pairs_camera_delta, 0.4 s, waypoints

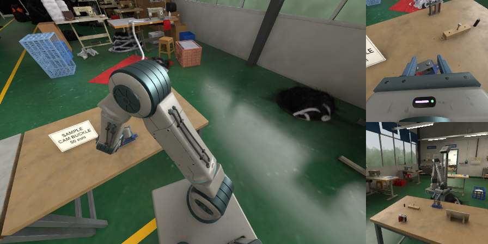R -340 39 702, -20 -21 96, 97 -19 16, 53. Base. Camera 665, 0 -66 -75

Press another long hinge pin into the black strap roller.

position x=+11 y=-5 z=-73 rotation rx=+0.2 ry=+0.0 rz=-0.1 grip=+57 | base forward=+0 left=+0 turn_left=+0.0
